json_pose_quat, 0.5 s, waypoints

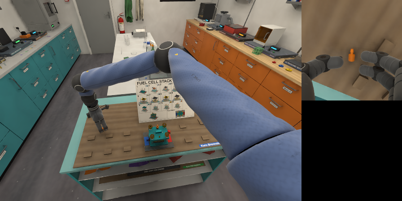R 681 293 46, 1 0 -100, -86 -51 -1, 31, tips 0 -28 158, 15 26 160, -15 26 160. Base. Head -4 42. Camera 142 -6 753, 74 -5 -67, -6 -100 0
{"arm": {"position": [0.681, 0.293, 0.046], "rotation": [0.004, -0.868, 0.496, -0.004], "gripper": 0.031, "thumb": [0.000, -0.028, 0.158], "index": [0.015, 0.026, 0.160], "middle": [-0.015, 0.026, 0.160]}, "base": [0.000, 0.000, 0.000], "head": [-0.063, 0.733]}

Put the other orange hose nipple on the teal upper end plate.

{"arm": {"position": [0.681, 0.294, 0.011], "rotation": [0.000, -0.868, 0.496, -0.005], "index": [0.015, 0.026, 0.159], "middle": [-0.015, 0.026, 0.159]}, "head": [-0.066, 0.733]}
